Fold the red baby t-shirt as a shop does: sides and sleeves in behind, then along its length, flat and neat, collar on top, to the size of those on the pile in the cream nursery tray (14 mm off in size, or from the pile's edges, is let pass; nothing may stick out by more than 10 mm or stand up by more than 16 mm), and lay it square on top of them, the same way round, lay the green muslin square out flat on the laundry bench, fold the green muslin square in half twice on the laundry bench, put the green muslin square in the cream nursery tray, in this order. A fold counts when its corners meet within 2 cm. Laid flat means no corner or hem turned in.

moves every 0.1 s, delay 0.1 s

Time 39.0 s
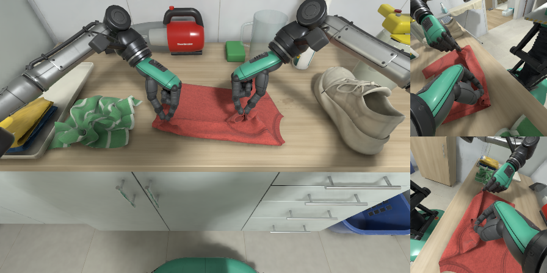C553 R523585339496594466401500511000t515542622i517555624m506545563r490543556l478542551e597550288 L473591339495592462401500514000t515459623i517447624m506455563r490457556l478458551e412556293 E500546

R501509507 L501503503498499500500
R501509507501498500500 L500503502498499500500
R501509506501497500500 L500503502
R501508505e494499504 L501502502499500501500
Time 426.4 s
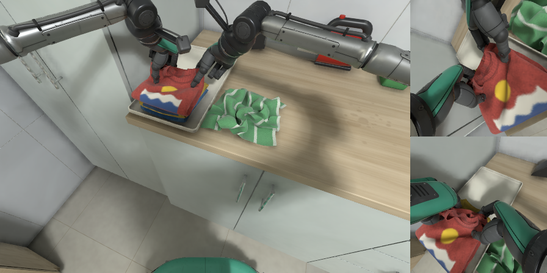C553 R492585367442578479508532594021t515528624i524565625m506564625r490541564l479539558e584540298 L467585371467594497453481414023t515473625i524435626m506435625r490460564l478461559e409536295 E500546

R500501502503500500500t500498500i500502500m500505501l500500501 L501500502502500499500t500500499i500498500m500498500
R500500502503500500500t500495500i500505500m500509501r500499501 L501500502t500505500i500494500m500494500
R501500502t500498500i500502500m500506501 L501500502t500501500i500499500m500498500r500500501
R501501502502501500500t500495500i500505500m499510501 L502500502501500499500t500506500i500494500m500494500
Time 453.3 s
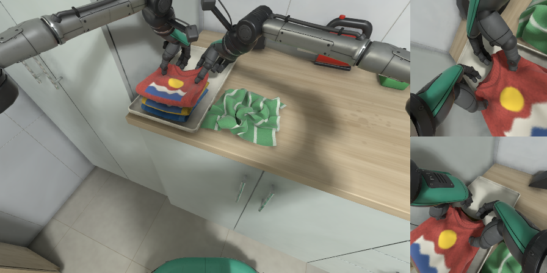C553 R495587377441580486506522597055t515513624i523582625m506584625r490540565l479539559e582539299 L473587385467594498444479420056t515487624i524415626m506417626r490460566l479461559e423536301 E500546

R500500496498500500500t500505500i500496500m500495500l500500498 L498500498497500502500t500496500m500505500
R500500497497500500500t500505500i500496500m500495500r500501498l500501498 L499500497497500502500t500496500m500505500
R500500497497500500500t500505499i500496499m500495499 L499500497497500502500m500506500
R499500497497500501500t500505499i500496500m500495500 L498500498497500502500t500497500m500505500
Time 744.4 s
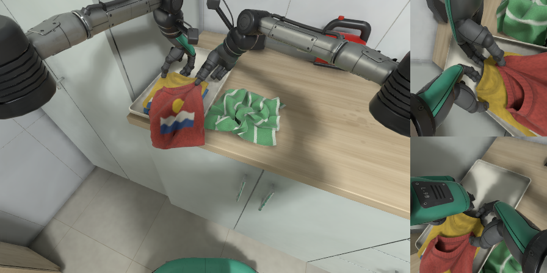C552 R494592379436569466505548588054t515512624i523581625m506582625r490540566l479539559e571542302 L475592385456589491434461436063t515493624i524414626m506414625r490460566l479461559e437534304 E500546

Ri500495500
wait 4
Li501502501
hold
hold
hold
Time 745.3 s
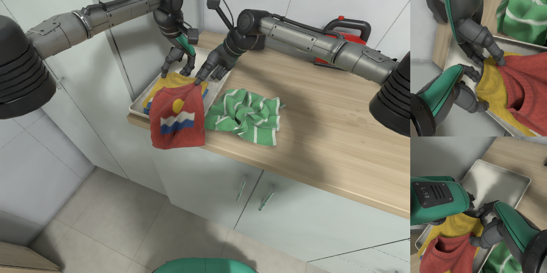C552 R494592379436569466505548588054t515512624i524581625m506582625r490540566l479539559e571542302 L475592385456589491434461436063t515493624i523414625m506414625r490460566l479461559e437534304 E500546

hold
Li500501500
hold
hold
Li499501499
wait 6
Li501502501
hold
hold
hold
hold
Ri499496500
hold
Li500501499
Rt497509499
hold
hold
hold
hold
Ri500495499
Li500502501
Rt499510499
Rt499510500
hold
hold
Rt499511499 Li499502500
hold
Rt499512499
Li500501499
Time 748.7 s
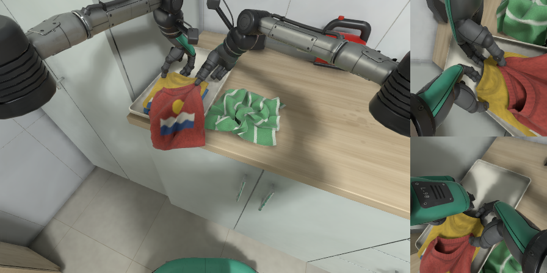C552 R494592379436569466505548588055t515512625i524581625m506582625r490540566l479539559e571542302 L475592385456589491434461436063t515493624i523415626m506414625r490460566l479461559e437534304 E500546

Ri500496500
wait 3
Rt498510499 Li501502500
Ri499495500
Li501502501
hold
Rt498509499
hold
hold
Li500501500
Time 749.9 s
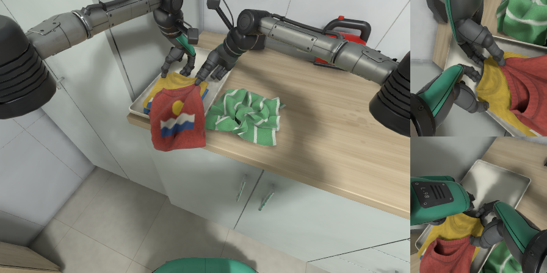C552 R494592379436569466505547588054t515513625i524581626m506582625r490540566l479539559e571542302 L475592385456589491434461436063t515493624i524414625m506414625r490460566l479461559e437534304 E500546

hold
hold
hold
Li500501499
Rt498508499
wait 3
Li499501500
Ri500496499
Li500501501
hold
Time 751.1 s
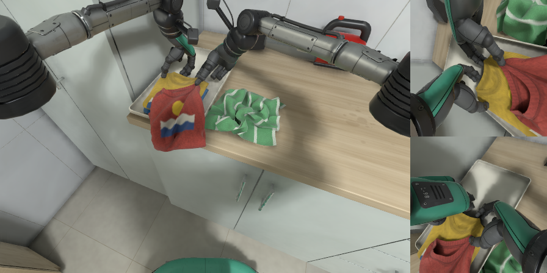C552 R494592379436569466505547588054t515512624i524581626m506582625r490540566l479539559e571542302 L475592385456589491434461436063t515493624i523414625m506414625r490460566l479461559e437534304 E500546

hold
Ri500496500
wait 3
Ri499496500 Li500502500
hold
Rt499509499
Li500501499
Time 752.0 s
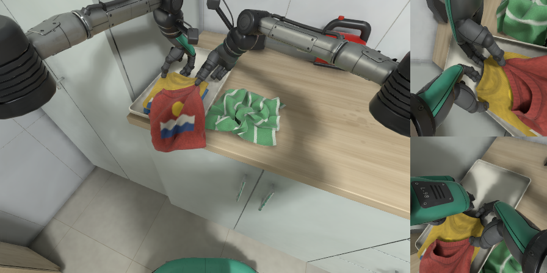C552 R494592379436569466505547588053t515513624i524581625m506582625r490540566l479539559e571542302 L475592385456589491434461436063t515493624i524415626m506414625r490460566l479461559e437534304 E500546

hold
hold
Rt498505500i500498500
hold
Rt498504500
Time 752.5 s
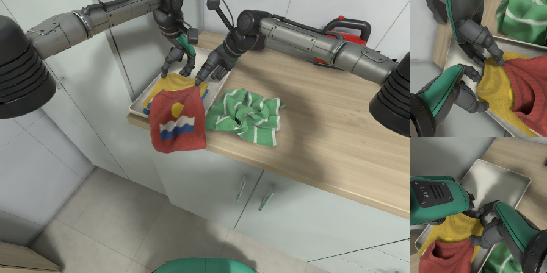C552 R495593379436569466505547588050t515516624i523580625m506582625r490540566l479539559e571542302 L475592385456589491434461436063t515493624i524415625m506414625r490460566l479461559e437534304 E500546

Rt498503500 Li500501501
R500503500t498502500 Li500500501
R500505500t498501500
Ri500499500
Rt498501500
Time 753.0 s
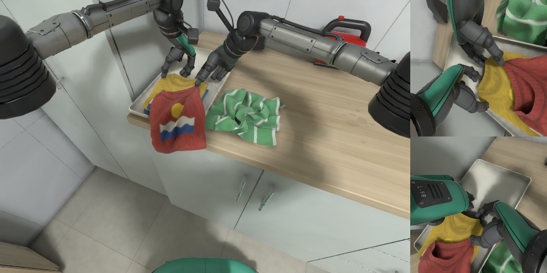C552 R495593379436569467505547588050t515515625i523579625m507581625r490540566l479539559e571542302 L475592385456589491434461436063t515493624i524414626m506414625r490460566l479461559e437534304 E500546

Ri500501500
Rt499501500m499501501
Ri500502500 Li500500499
R500503499
Rt499501499
Rm499502501 L500499500501500499500i500499500m500499500
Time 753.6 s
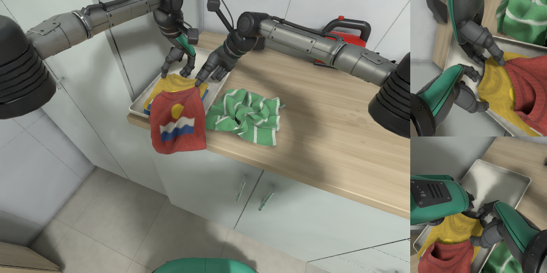C552 R495593379436569467505547588052t515513625i523581625m507580625r490540566l479539559e571542302 L475592385456589491434461436063t515493624i524414625m506414625r490460566l479461559e437534304 E500546

L500494501502498497500e491494499
R499503499e499498501 L500490501503496495500t500501500m500498500
L500488501504496494500
Rt500501500m499503501 L500488501504497494500t500502500i500498500m500498500
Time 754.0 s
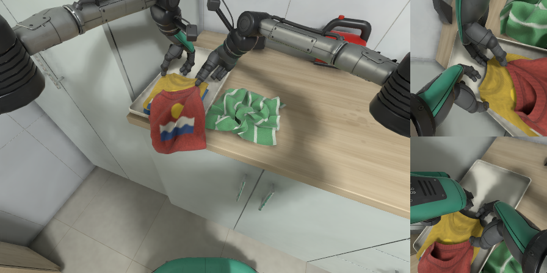C552 R495593379436570467505547588053t515512624i524581625m507580625r490540566l479539559e571542302 L475589385459591492434465433064t515493624i524413625m506413625r490460566l479461559e434532304 E500546

L500489500503497494500
L500489499503496495500t500501500i500499500m500500499
Rm499504502 L498491496503494496500i500501500m500501500
Rt499501501 L496494491502492498500t500499500
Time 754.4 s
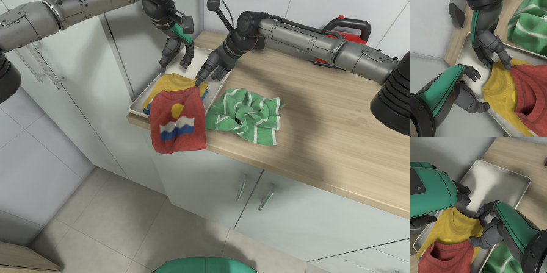C552 R494593379436570467505547588053t515512624i524581625m506580625r490540566l479539559e571541302 L475584386468595496435475428067t515494624i524412625m506412625r490460566l479461559e427530302 E500546

Rm499504501 L495495488501490499500t500494500i500504500m500502500r500500499
L495495487501489499500t500497500i500503500m500502500r500500501
L495495486502487498500t500493500i500505500m500504500r500500499
Rm499505501 L495495485502486498500t500499500i500502500m500502500r500500501
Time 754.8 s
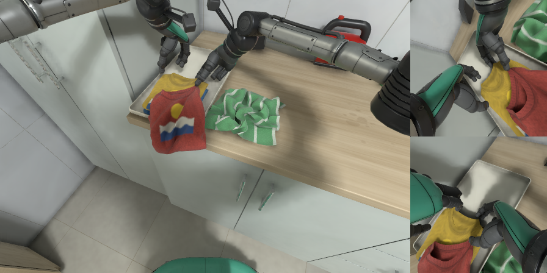C552 R495593379436570467505547588053t515512625i524581625m506580626r490540566l479539559e571541302 L474582381471595494446479419061t515491624i524415625m506414625r490460566l479461559e420529300 E500546

Rm499505501 L495495485502486498500t500496500i500503500m500502500r500500499e486492494
L494496485502485498500t500501500i500501500r500500501
L495497485501484498500t500496500i500503500m500502500r500500499
Rt499501499 L495497486501483498500t500499500m500503500r500500501
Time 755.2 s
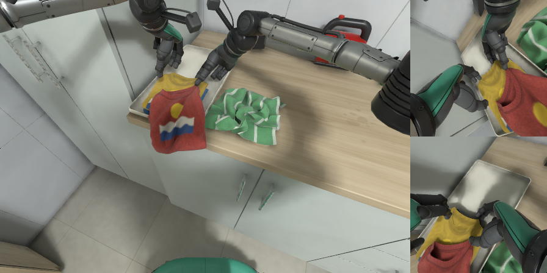C552 R494593379436570467505546588053t515512625i524581625m506580626r490540566l479539559e571541302 L471579374476597492464484408055t515488624i524418625m506416625r490460566l479461559e413526297 E500546

Rm499505501 L495498487502482498500t500497500m500502500r500500499
L495499487503482498500t500492499i500504500m500504499r500500498l500500498
L496499487502483498500t500499500i500501500m500501500r500500501l500500501
Rt499502500m499506500 L496499488502483498500t500494500i500504500m500504500r500500499l501500500
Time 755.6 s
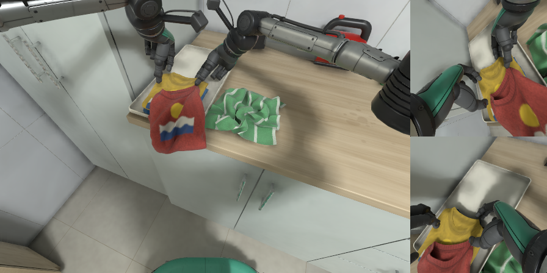C552 R494593379436570467505546588054t515512624i524581625m506581626r490540566l479539559e571541302 L470578367481598490490488401049t515484624i524421625m506419625r490460565l479461559e409525295 E500546

L497500490502484498500t500502500i500501500m500502500r500500501l500500501e498495498
L497502491501488498500t500496500i500502500
L498507491500494499500t500503500i500499500r500500501
L498514491
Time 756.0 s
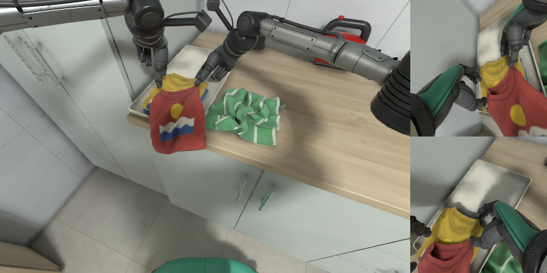C552 R494593379436570467505547588054t515512624i524581625m506581625r490540566l479539559e571541302 L468579363487599490512491401044t515482624i524423625m506422625r490460565l478461559e407524294 E500546

L499516493
Rm500505501 L499515496
Rm500505502 L500512498
Rt498502500 L500509500
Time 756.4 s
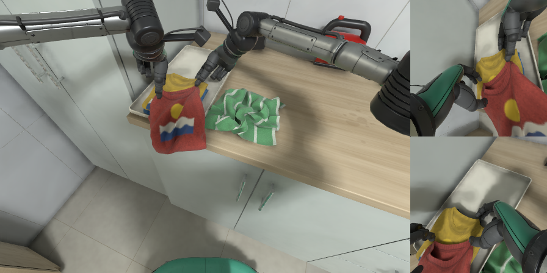C552 R494593379436570467505547588054t515512624i524581625m506581625r490540566l479539559e571541302 L468585359487599489513491401046t515484624i524422625m506423625r490460566l478461559e406526293 E500546

L500506500
L499505500
Rm499506501 L499504501
L500503501
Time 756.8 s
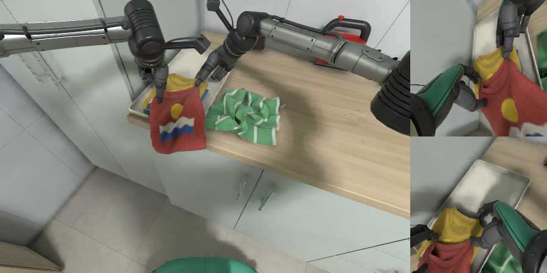C552 R494593379436570467505547588053t515513624i524581625m506581625r490540566l479539559e571541302 L468588359487599489513491401046t515484624i524422625m506423625r490460566l478461559e406528294 E500546

Rt499501500
hold
Li500500501m500500501
hold
Rt501500500
Rt501499500
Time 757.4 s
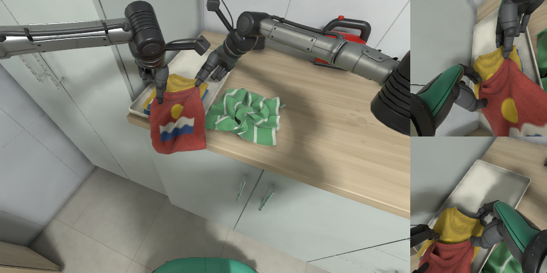C552 R494593379436570467505546588052t514513624i524581625m506581625r490540566l479539559e571541302 L468588359487599489513491401046t515484624i524423626m506422625r490460566l478461559e406528294 E500546

hold
L500502501497500500500
L500502501495500500500t500497500i500502500m500503500
L500502500496500500500t500492499i500505499m500504499r500500499
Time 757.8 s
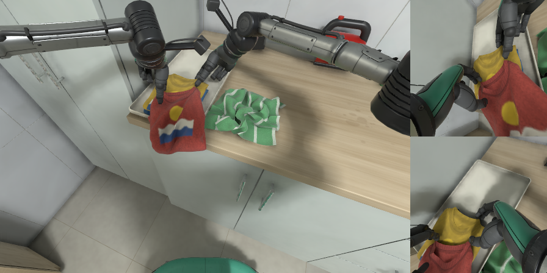C552 R494593379436570467505546589053t515513624i524581625m506581625r490540566l479539559e571541302 L468588359487598488513490401046t515484624i523423626m506422626r490460566l478461559e406528294 E500546

Rm499507501 L499501498497500500500t501484498i500509499m500508498r500500497l501499498
Rm499507501 L500501497497500500500t501480496i499512498m500510497
L500501498497500499500t501483496i499510498m500509498r500500497l501499497
L500501498t501488497i499509498m500508498r500500497
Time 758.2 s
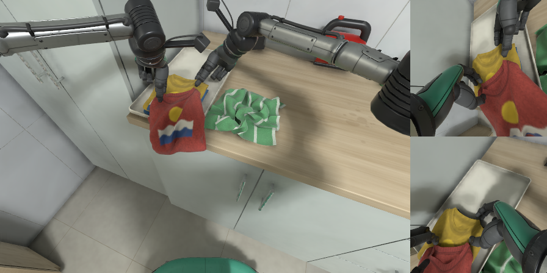C552 R494593379436570467505546589053t515513624i524581625m506581625r490540566l479539559e571541302 L468589358488598483513485402024t516470623i523431625m506430624r490460564l479460558e407528294 E500546

L500500498498500500500t501493498i500507499m500506499l500500498
L500500498497500500500t500495499m500505499r500500497l500500498
L501500499496500500500t500495499i500505500m500504500l500500498
L501500498496500499500t500498501i500503500r500499497l500499498
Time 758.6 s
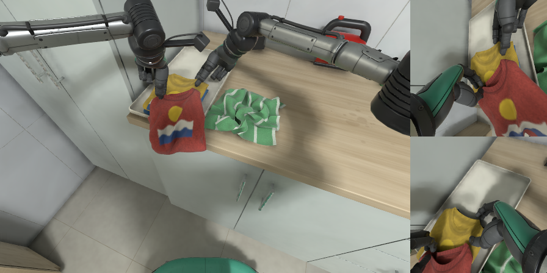C552 R494593379436570467505546589053t515513624i524581625m506581625r490540566l479539559e571541302 L468589357488597480513481403003t517458620i523441623m506439622r490460561l479460555e407528294 E500546

Rm499507501 L500500498497500499500t500498500i500503500m500503501r500499497l500499498
L500500498498500500500t500497499i500504499m500503500l500499498
L500500498t500496499i499505499m500504500r500499498l500499498
L500500497t500496499
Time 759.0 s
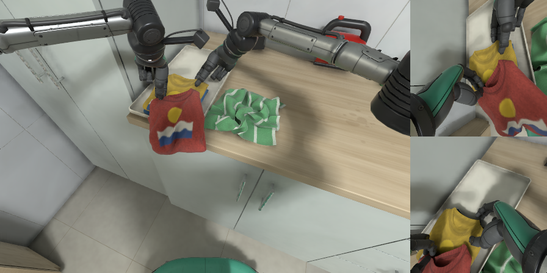C552 R494593379436570467505546589053t515513624i524581625m506581625r490540566l479539559e571541302 L468589356489596475513477404000t516456620i523443624m506443623r490459557l478459552e407528294 E500546

Rm499508501 L500500497t501496499i499505499r499499499
L500500497501500500500t501495499i500506499m500502500r499499499
L500500498t500500501i500503500m500500501
L500500499t500502502i500502500m500499501r500499499
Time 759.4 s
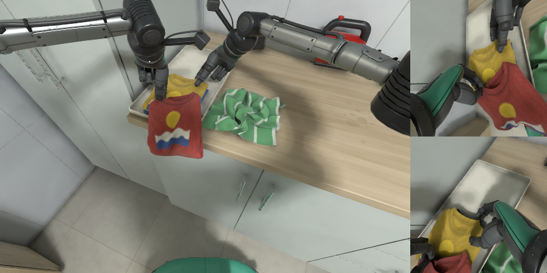C552 R494593379436570467505546588054t515512624i524581625m506581625r490540566l479539559e571541302 L468588354489596476513477403000t516455620i523444624m506445623r490458556l478458551e406528294 E500546

Lt500502501i500502500m500500501
Lm500501500r500499500
Lt500499500
hold
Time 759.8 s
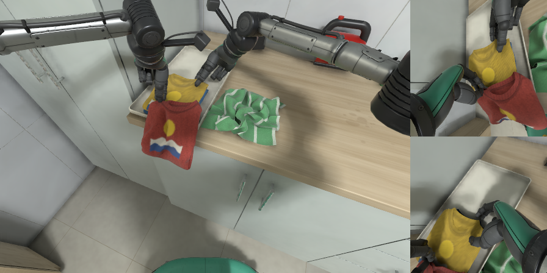C552 R494593379436570467505546588054t515512624i524581625m506581625r490540566l479539559e571541302 L469588354489596476513478403000t515457622i523446624m506445624r490457556l478458551e406528294 E500546

Lm500501500
Lt500498500i500502500
hold
Lm500501500
Lt501497499i499502499m500502499
Rm499507502
Li499502499
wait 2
Rt500501500m499507501 L500501501
